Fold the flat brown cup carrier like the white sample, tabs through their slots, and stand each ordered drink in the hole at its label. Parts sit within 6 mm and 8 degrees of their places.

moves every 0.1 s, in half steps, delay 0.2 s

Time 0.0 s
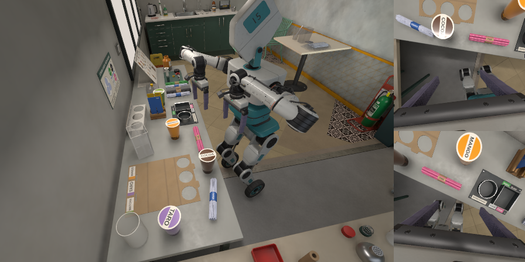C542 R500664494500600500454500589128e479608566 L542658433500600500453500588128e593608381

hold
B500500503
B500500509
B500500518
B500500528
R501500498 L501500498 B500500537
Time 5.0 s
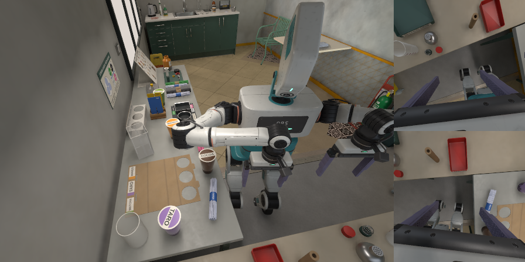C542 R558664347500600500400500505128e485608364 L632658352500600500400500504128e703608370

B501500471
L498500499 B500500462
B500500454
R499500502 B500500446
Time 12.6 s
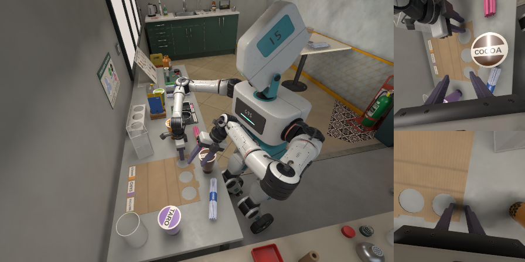C542 R468715428500600500479500598037e475634502 L491673383447584489582554517064e553613320

R502504501500500500497
hold
R500504500500500500497
hold
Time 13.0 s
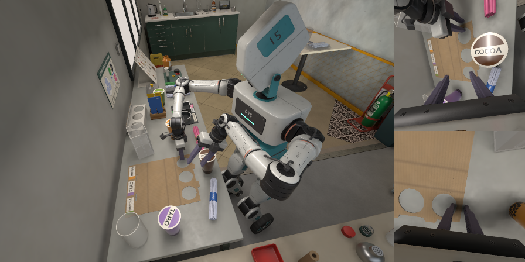C542 R468715428500600500479500598031e475634502 L491673383447584489582554517064e553613320

R500504500500500500497
hold
R500504500500500500497
hold
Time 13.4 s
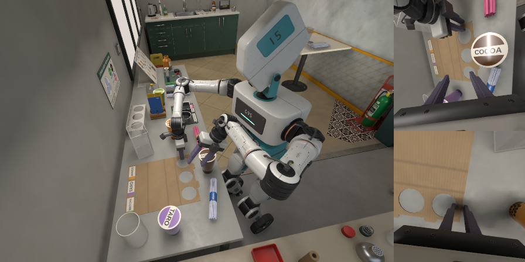C542 R468715428500600500479500598026e475634502 L491673383447584489582554517064e553613320

R502504501500500500497
hold
R500504500500500500497
hold
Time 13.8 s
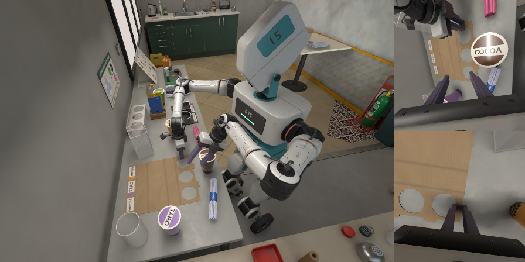C542 R468715428500600500479500598020e475634502 L491673383447584489582554517064e553613320

R500504500500500500497
hold
R500504500500500500497
hold
R500504500500500500497
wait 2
R500498500501500496500
R500490500503500490500
R500476500503500485497
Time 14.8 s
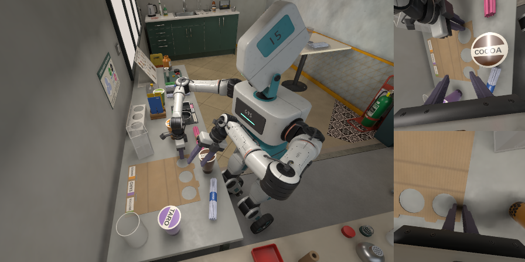C542 R468715428500600500479500598018e475634502 L491673383447584489582554517064e553613320

R498466499504500481500
R496458499505500476500
R494452498506500475500
R492448497505500476500
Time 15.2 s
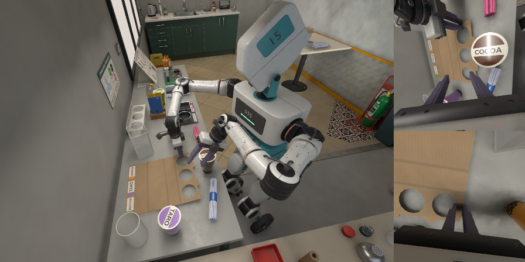C542 R468709428513599503479500598018e474633499 L491673383447584489582554517064e553613320

R491448499505500479500
R491446499504500481500
R490446497503500482500
R492454497503500485500e499478474
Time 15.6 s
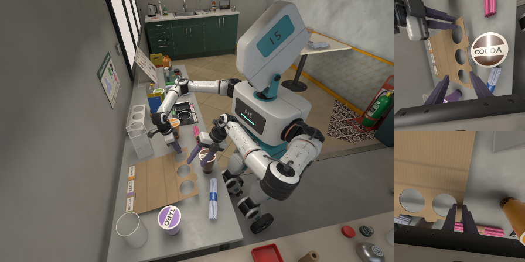C542 R466698428530595506479500598018e473630493 L491673383447584489582554517064e553613320

R494466498503500490500e497484476
R496482499502500494500
R500496500501500498497
hold
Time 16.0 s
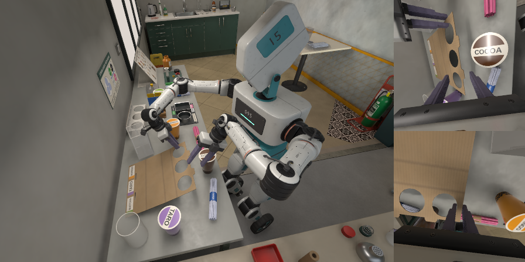C542 R465688427540591508479500598018e472627488 L491673383447584489582555517064e553613320

hold
hold
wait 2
L491514499
L482528494500498500497
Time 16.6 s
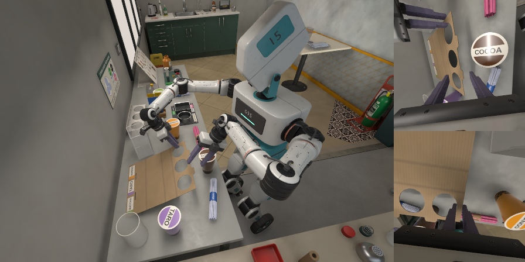C542 R465689427540591509479500598018e472627488 L491673383447584489582554517064e553613320

L475540494
L470544493500500500494
L470546493
L472542495
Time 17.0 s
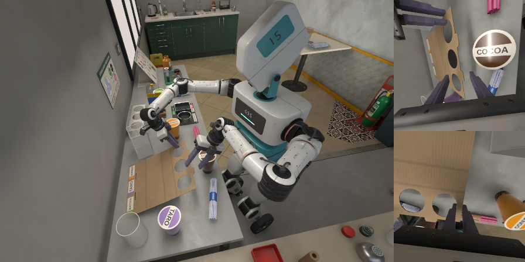C542 R465689427540591509479500598018e472627489 L487680382447584489582554518064e551617321

L479534495499500502496
L484524496
L491514499
hold
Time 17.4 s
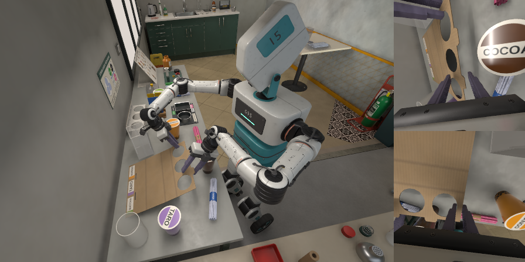C542 R465689427540591509479500598018e472627489 L481689381447584488582555518054e549622321

hold
R500500500500500500532 L500498500500500500460
L501498498500500500460
L501500498500500500467
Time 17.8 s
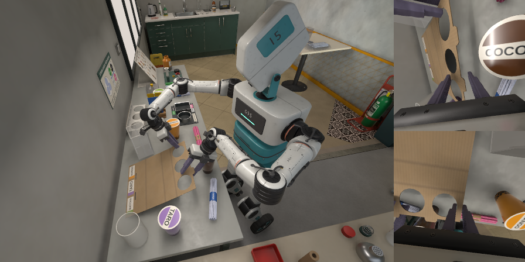C542 R465689427540591509479500598018e472627489 L481690381447584488582555518044e549623322

L500502500
hold
hold
hold
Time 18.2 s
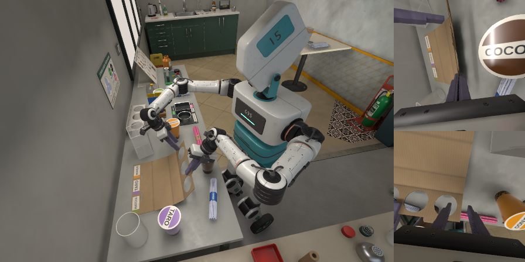C542 R465689427540591509479500598050e472627489 L481689380446583488582555517002e549623321

hold
R488502486499500509506
R475504473496500519515 L501500498502500497500
R466506461494500525500 L507500497503500490500
R460510456492500529526 L514496498504498484500
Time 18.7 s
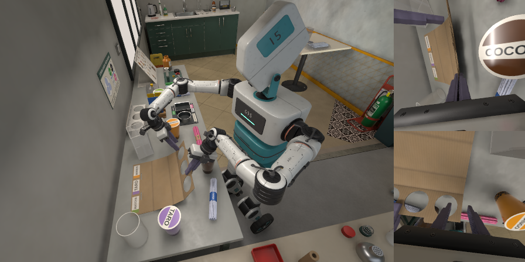C542 R463689425535593508479500598050e472627487 L481689380446583488582555517002e549623321

R454516455495498528500 L520494500505498476500
R449522454495500524511 L524494497507500470500
R447530454494500518500 L527494497508500469500e500484503
R444538458497500515511 L527492497508500469500
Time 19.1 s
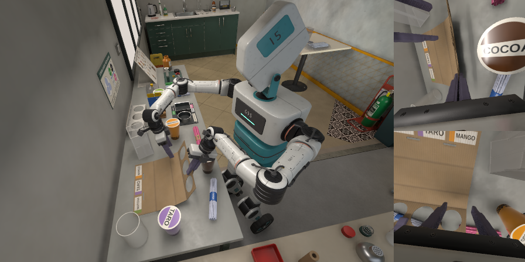C542 R454692416516599504478500598085e472626481 L484688380458590490588543519002e549621321

R443538459497500510500 L528492498507500470500
R446538459497500510510 L527492497507500470500
R446540462497500510500 L521494498506500475500
R451542465497500510500 L517494500505500479500
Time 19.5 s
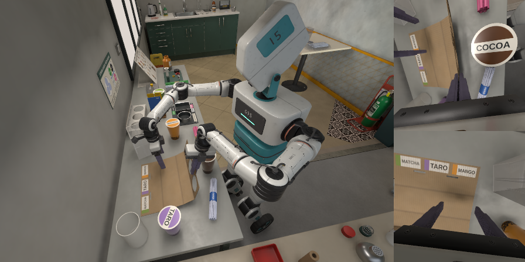C542 R442699406507600502478500598106e473630470 L490687379479598495595522521002e549619323

R464546474 L510496500
R480548486499500504500
R492544494 L501502498501500498500
R498536499499500502503
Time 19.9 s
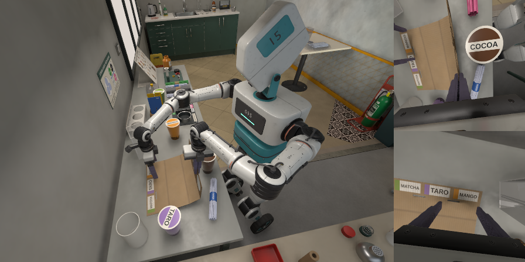C542 R433709400501600501478500598108e476635460 L493685379491600498597510521002e548619323

R498528499 L500500500
R499526502
R499528502
hold
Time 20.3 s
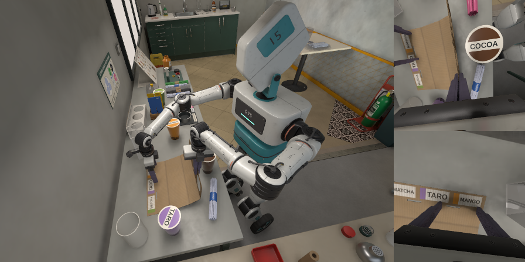C542 R432714399500600500478500598107e476637459 L493685379489599497597511521002e548619323

hold
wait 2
L490486497503500492500
L475470494503500490500
L463458490504500488500
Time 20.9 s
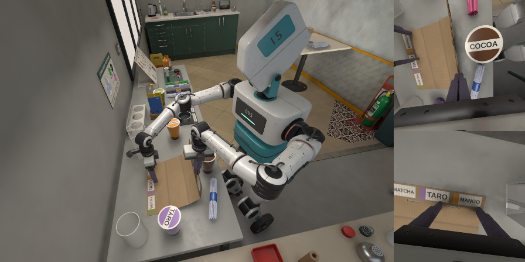C542 R432714399500600500478500598107e476638459 L491683379492600498598508521002e547619324

L457452489501500491500
L452452488501500496500
L451454487
L453460486
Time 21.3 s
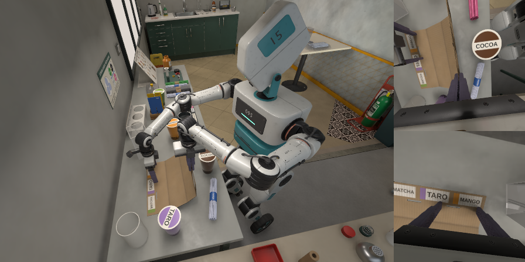C542 R432714399500600500478500598107e476638459 L485674377500600500598500520002e543615331

L459470488
L468490489502500494500
L474506491503500482500
L476522493505500476500
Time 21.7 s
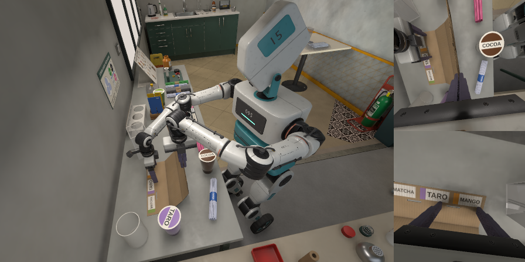C542 R432714399500600500478500598107e476638459 L477666376503600500598497520002e539613338

L474532491505500476500
L477550491505498479500
L479570492502498487500
L480574493500500493500
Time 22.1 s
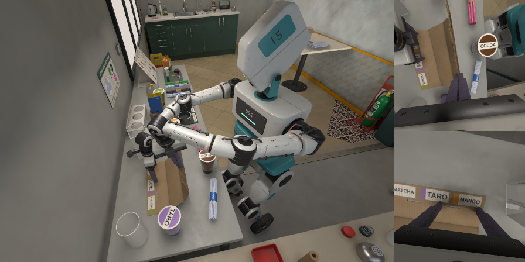C542 R432714399500600500478500598108e476638459 L475671375525597506595474520002e530618356

L483562493
L493544495498500499500
L508528499500500497500
L525524503499500494500e512504445
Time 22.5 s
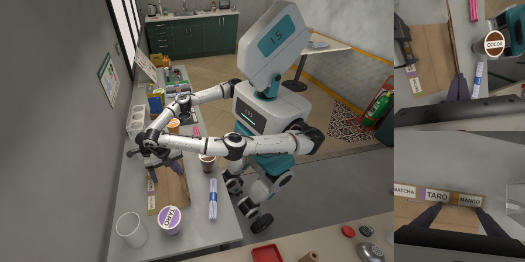C542 R432714399500600500478500598108e476638459 L475683375530595507593469519002e528625363

L536528504500500493500
L536532504500500493500
L529532504500500493500
L522522501499500502500
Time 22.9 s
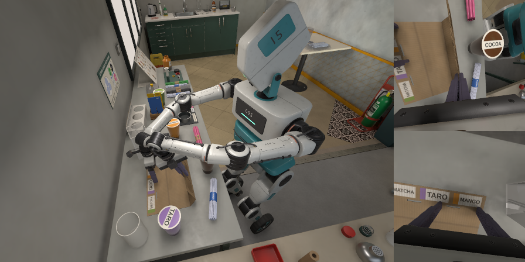C542 R432714399500600500478500598108e476637459 L482687377534594508592465519002e531627351

L514504500496500516540
L513488499493500527540
L513482499493500530540e543470430
L512480501495500531540
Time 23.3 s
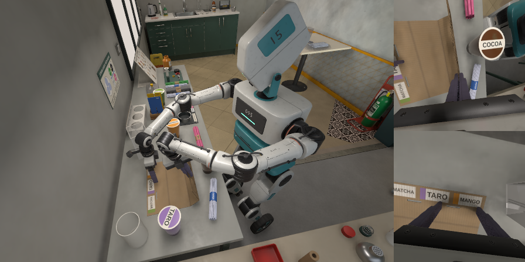C542 R432714399500600500478500598108e476637459 L486687377522597504595477520007e536625339

L508480503493500530540
L503486502495500521523
L502496501499500509500
hold
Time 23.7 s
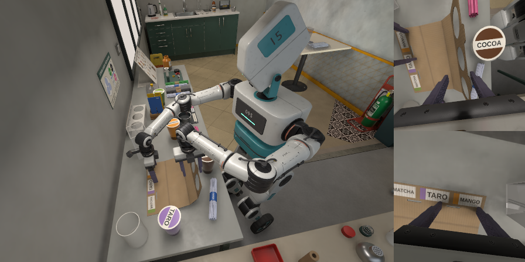C542 R432714399500600500478500598108e476638459 L488683378500600499598500521070e544620328

hold
hold
hold
hold
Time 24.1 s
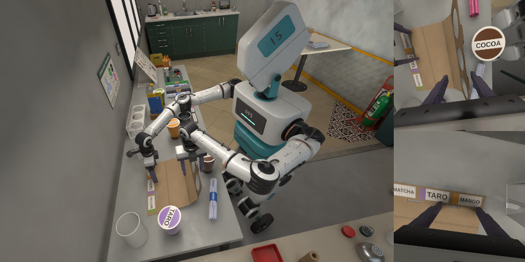C542 R432714399500600500478500598108e476638459 L488683378499600500598501521070e544620328

L494506498
L492506497
hold
hold
L506492502499500509497
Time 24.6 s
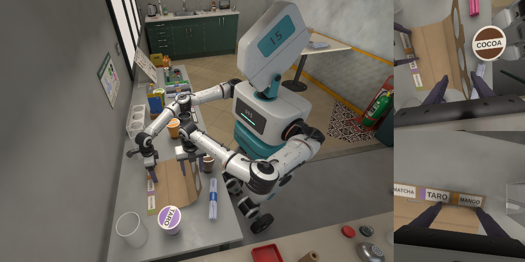C542 R432714399500600500478500598108e476638459 L488683378500600500598501521070e544620328

L516482504496500519495
L521474505494500525500
L522472504496502526500
L524472505496502526500
